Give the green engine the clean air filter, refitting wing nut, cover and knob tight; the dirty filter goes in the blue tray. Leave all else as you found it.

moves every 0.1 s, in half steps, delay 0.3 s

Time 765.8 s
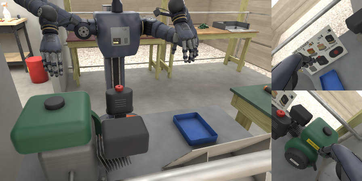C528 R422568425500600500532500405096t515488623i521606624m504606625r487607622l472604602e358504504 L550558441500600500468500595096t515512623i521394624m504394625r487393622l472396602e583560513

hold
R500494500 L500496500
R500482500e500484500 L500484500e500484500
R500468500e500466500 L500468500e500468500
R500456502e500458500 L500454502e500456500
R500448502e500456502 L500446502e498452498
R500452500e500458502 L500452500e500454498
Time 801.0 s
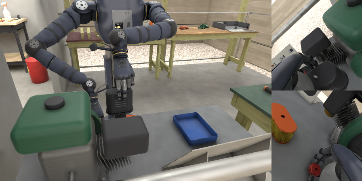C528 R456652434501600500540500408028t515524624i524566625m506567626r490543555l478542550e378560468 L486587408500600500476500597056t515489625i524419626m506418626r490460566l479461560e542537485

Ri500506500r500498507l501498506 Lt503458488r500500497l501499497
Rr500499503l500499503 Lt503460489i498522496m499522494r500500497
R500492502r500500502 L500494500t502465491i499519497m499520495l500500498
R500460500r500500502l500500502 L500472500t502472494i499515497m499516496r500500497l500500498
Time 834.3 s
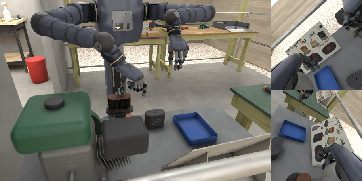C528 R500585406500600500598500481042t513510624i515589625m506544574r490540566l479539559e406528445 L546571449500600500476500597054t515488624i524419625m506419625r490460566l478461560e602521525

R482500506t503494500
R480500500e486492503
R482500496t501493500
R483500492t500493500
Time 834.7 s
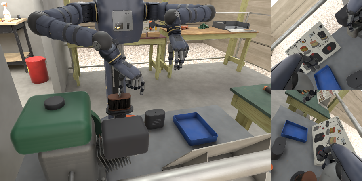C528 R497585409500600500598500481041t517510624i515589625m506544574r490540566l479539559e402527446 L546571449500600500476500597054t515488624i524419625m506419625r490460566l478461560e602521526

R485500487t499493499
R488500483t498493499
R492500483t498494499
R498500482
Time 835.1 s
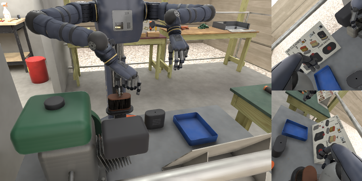C528 R493585408500600500598500481045t520506625i515589625m506544574r490540566l479539559e399527447 L546571449500600500476500597054t515488624i524419625m506419625r490460566l478461560e602521525

R502500482
R506500483
R511498487t497501500
R515498489
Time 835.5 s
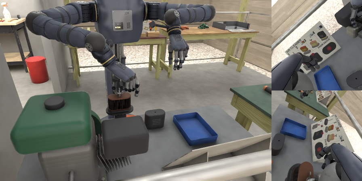C528 R493585404500600500598500480051t521501624i515589625m506544574r490540566l479539559e401528446 L546571449500600500476500597054t515488624i524419625m506419625r490460566l478461560e602521525

R517498490t497504501
R520498496t496505501
R520500500t495507501
R521500506t496509500
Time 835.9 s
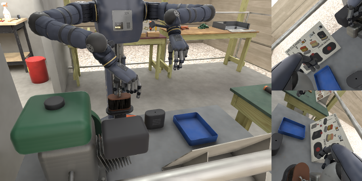C528 R495585402500600500598500480052t520499624i515589625m506544574r490540566l479539559e404528445 L546571449501600500476500597054t515488624i524419625m506419625r490460566l478461560e602521525

R519498510t498510500
R517498514t500510500
R514498519t502508501
R508498521t503506501
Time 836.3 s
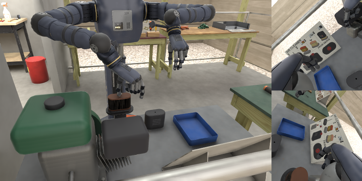C528 R498585402500600500598500480049t513502624i515589625m506544574r490540566l479539559e406528445 L546571449501600500476500597054t515488624i524419625m506419625r490460566l478461560e602521525

R502498520t504504501
R498500520t504502500
R492500517t501497500
R489500513t499495500
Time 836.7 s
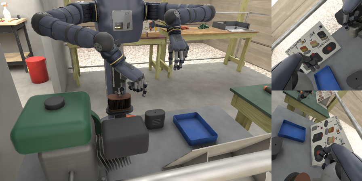C528 R500585405500600500598500481042t513509624i515589625m506544574r490540566l479539559e406528445 L546571449500600500476500597054t515488624i524419625m506419625r490460566l478461560e602521525

R487500509t499495500
R484500505e486494503
R484500503e486490503
R484498499e488498503
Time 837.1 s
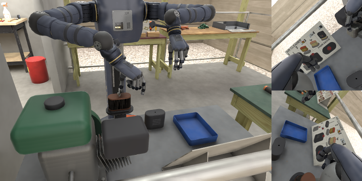C528 R498585409500600500598500481045t515506625i515589625m506544574r490540566l479539559e404527445 L546571449500600500476500597054t515488624i524419625m506419625r490460566l478461560e602521525

R484500496e488500503
R485500491e490500503
R489500487
R491498485
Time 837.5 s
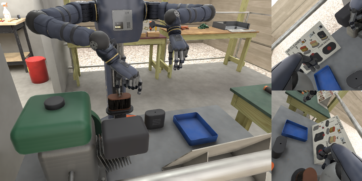C528 R495585409500600500598500480046t515505624i515589625m506544574r490540566l479539559e400526446 L546571449500600500476500597054t515488624i524419625m506419625r490460566l478461560e602521525

R495498488
R498500496
hold
hold
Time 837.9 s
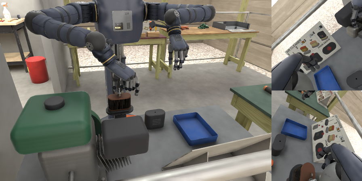C528 R492585406500600500598500480046t515505624i515589625m506544574r490540566l479539559e399527447 L546571449500600500476500597054t515488624i524419625m506419625r490460566l478461560e602521525

R501500494
R503500486
R504500484
R507500487
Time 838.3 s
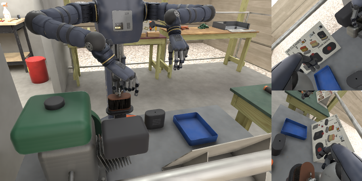C528 R492585406500600500598500481046t515505624i515589625m506544574r490540566l479539559e399527447 L546571449500600500476500597054t515488624i524419625m506419625r490460566l478461560e602521525

R505500491
hold
hold
hold
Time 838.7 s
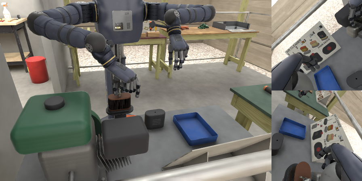C528 R493585403500600500598500481047t515505624i515589625m506544574r490540566l479539559e402528446 L546571449500600500476500597054t515488624i524419625m506419625r490460566l478461560e602522525

R494500503500498500500t500508500i500492500
R488498503500494500500t500511500i500489500
R484498501500492500500t500511500i500489500
R484500501500494500500t500510500i500488500
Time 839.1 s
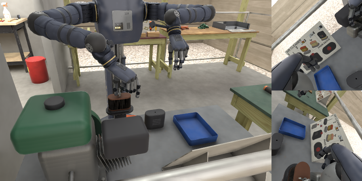C528 R493585403500600500598500481044t515506625i515587626m506544574r490540566l479539559e402528446 L546571449500600500476500597054t515488624i524419625m506419625r490460566l478461560e602521525

R484500503500494500500t500509500i500488500
R486500503500492500500t500509500i500487500
R486500501500492500500t500509500i500494500
R484500501502494500500t500510500i500494500
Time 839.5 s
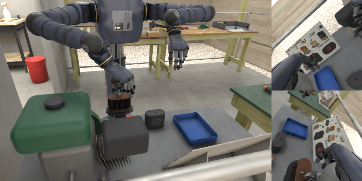C528 R490585403500600500599500486023t515520625i515572626m507544574r490540566l479539559e399528447 L546571449500600500476500597054t515488624i524419625m506419625r490460566l478461560e602521525

R484500503502494500500t500504499i501493499
R486500503500494500500t502516494i504479493m500500498r500500498l500501498
R492498503500496500500t501504499i501495499m499500500r500499500l500501500
Rt501515495i502488495m500500498r500500498l500501499
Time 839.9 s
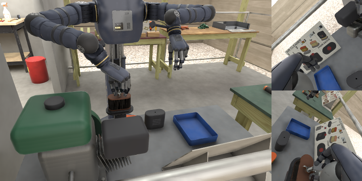C528 R486585404501600501600500492008t515530624i515562626m507544574r490540566l479539559e397529447 L546571449500600500476500597054t515488624i524419625m506419625r490460566l478461560e602521525

R500500500t502523491i503481490m500500497r500500497l501500497
Rt502521491i503481490l501500497
Rt501514495i502485494m500500497r500500497
Rt501508497i501491496m500500497r500500497l500501498
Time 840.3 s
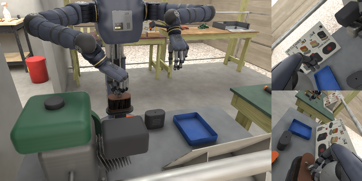C528 R485585404501600501600499494000t516539622i517552623m506544572r490540564l479540558e396529448 L546571449500600500476500597054t515488624i524419625m506419625r490460566l478461560e602521525

Rt501502500i500496499m500500497l500500498
Rt501502500i501497499m500500497r500500497l500501498
R500500500500498500500t501501500i500498499m500500497r500501497l500501498
R500500500500492500500t500503499i500496499m500500497l500501498
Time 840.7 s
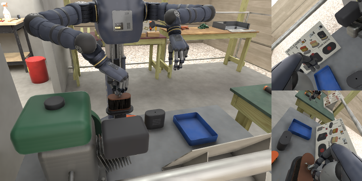C528 R485585404501600501600499494000t515539622i517553623m506544568r490540560l479540554e397529448 L546571449500600500476500597054t515488624i524419625m506419625r490460566l478461560e602521525

R502500500500484500500m500500497l500501498
R504498500500474500500i500497499m500501498r500501499
R504496502500466500500t500503500e526502494
R504492502500464500500r499502499
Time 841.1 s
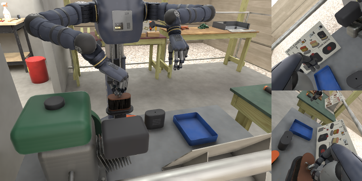C528 R485585404500600501600500500000t516538623i517553624m507544564r490541557l478541552e398530447 L546571449500600500476500597054t515488624i524419625m506419625r490460566l478461560e602521525

R504488502500466500500
R502484502500476500500
R502476500500486500500m500500501
R502468500t501503499r500500501
